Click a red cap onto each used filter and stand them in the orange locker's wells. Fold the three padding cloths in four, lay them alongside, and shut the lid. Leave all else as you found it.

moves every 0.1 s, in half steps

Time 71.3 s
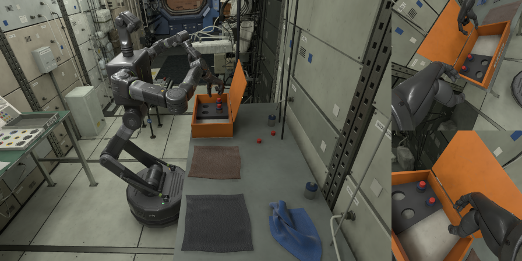C533 R519646567500600501590500544046t515516624i524577626m506577625r490540566l479539560e471614485 L489628642500600500422500563041t515481624i524425625m506425625r490460566l478461559e422605715

B504436499
B504434499
B504435498
B504437498
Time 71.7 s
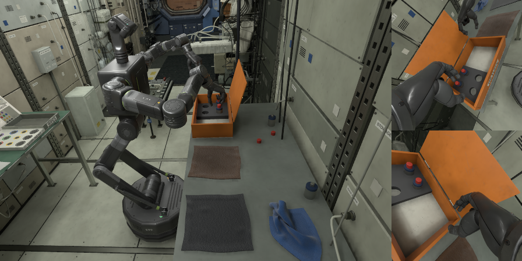C533 R519646538500600501590500543046t515516624i524577626m506577625r490540566l479539560e471614457 L490628613500600501422499563041t515481624i524425625m506425625r490460566l478461559e421605687

B504440498
B504447499
B504454499
B503465499
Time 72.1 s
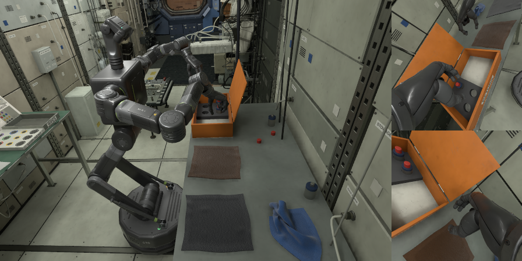C533 R519646515500600501590500543046t515516624i524577626m506577625r490540566l479539560e471614433 L490628590500600501423499563041t515481624i524425625m506425625r490460566l478461559e421604663

B502474500
B501485500
B502493500
B508492499
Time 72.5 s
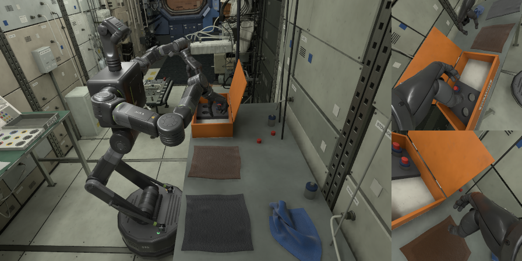C533 R519646510500600500590500543046t515516624i524577626m506577625r490540566l479539560e471614426 L489628585500600500423500563041t515481624i524425625m506425625r490460566l478461559e421604656

R504506498500500500500 B519485500
B531476500
B539469501
B544464500
